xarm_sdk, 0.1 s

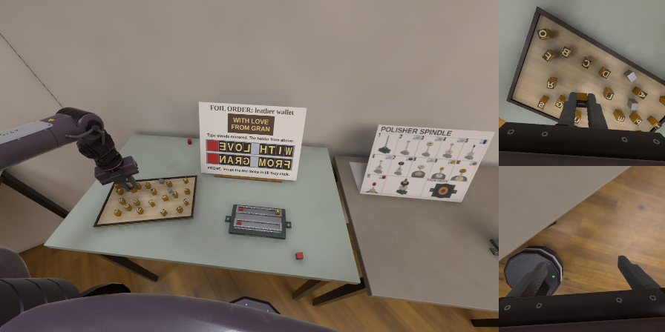R 223 -639 86, 0 0 -100, -39 -92 0, 110. L 430 524 87, 0 0 -100, 65 -76 0, 16. Base. Head 11 49. Camera 130 16 655, 64 13 -75, 20 -98 0
right.set_servo_cartesian([222.8, -638.9, 86.5, -179.8, -0.2, -22.8])
right.set_gripper_position(850)
left.set_servo_cartesian([430.4, 523.7, 86.8, -180.0, -0.1, 40.2])
left.set_gripper_position(122)
base.move(0.0, 0.0, 0.0)
head.move(11.4, 48.7)

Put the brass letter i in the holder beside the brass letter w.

right.set_servo_cartesian([223.0, -639.1, 86.3, -179.8, -0.2, -22.8])
left.set_servo_cartesian([432.7, 481.9, 98.3, -179.9, 0.0, 44.7])
left.set_gripper_position(0)
head.move(11.2, 48.7)
